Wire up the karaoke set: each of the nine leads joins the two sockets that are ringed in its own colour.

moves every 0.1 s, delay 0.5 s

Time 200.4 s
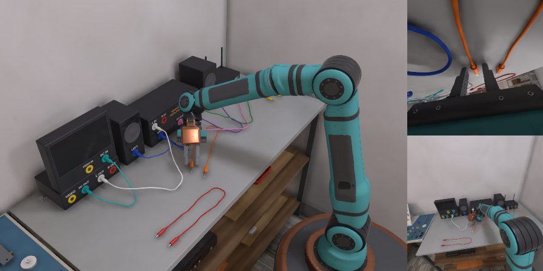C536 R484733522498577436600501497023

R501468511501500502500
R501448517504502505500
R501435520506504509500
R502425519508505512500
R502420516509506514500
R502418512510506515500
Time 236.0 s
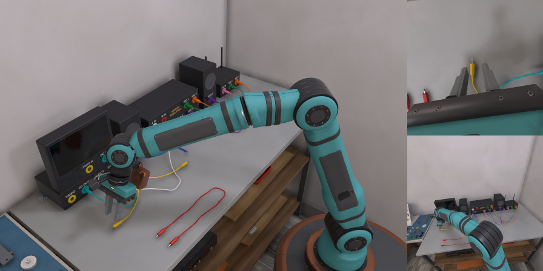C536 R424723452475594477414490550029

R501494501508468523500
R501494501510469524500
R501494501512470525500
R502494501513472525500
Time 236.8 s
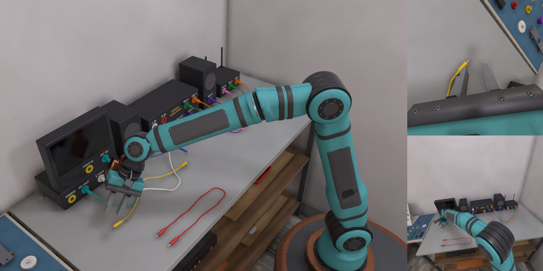C536 R423720452456582462419446476029

R503494500520476525500
R503494500521477525500
R504494500523478525500
R504495501524479524500
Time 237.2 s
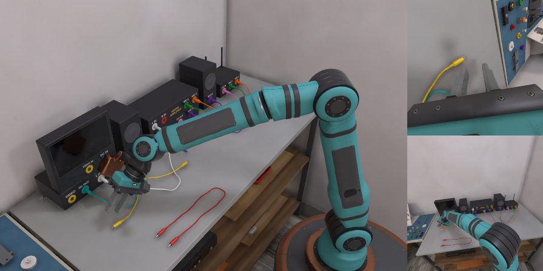C536 R424719453446574460449434445029

R504494501526480523500
R505495501527480523500
R505495500528481522500
R506497501527483520500
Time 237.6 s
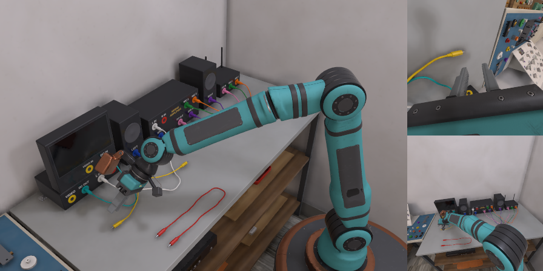C536 R424717452437567460486440421029

R507499501525486517500
R507505502519490512500
R507512502512493507500
R504512502
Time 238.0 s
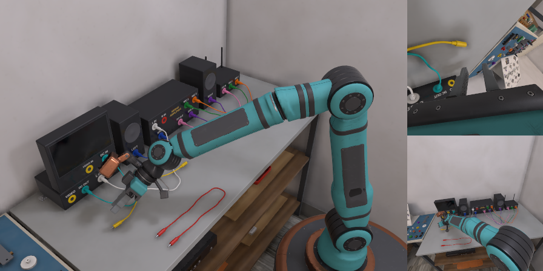C536 R425716453429560464519467408029

hold
hold
hold
hold
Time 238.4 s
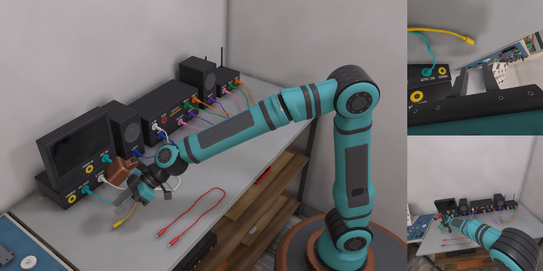C536 R427717453424556468536496407029

hold
hold
R502498501
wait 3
R501498501
hold
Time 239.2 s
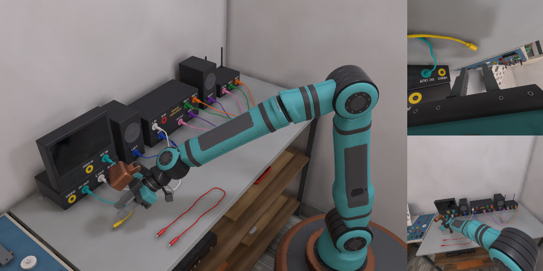C536 R428720453424556468538500408029

hold
R499504499500493501500
R497509498500485501500
R496514498500477501500
R497515498500472501500
R499518499500475500500
R500519499500481500500
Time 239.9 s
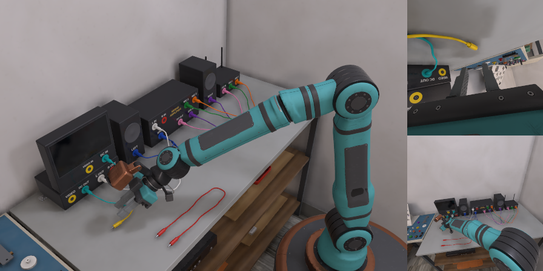C536 R428720454424556468538500408029

R501519499500489500500
R502516499
R502510500
hold
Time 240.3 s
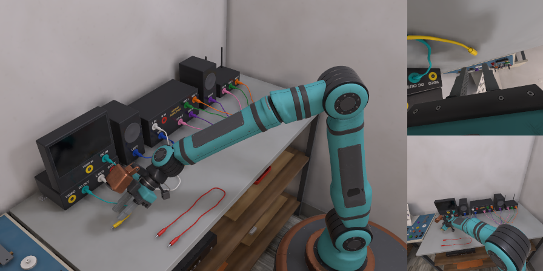C536 R427724453432556453557500418029

R501501501
hold
hold
hold
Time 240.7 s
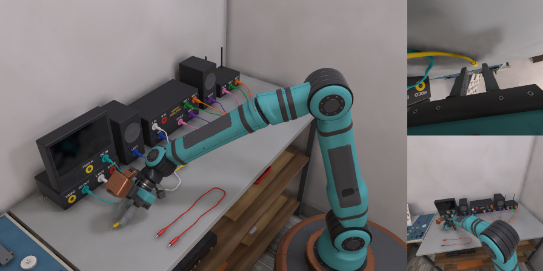C536 R426730452440556442570501428029

R501498500500500500471
hold
hold
hold
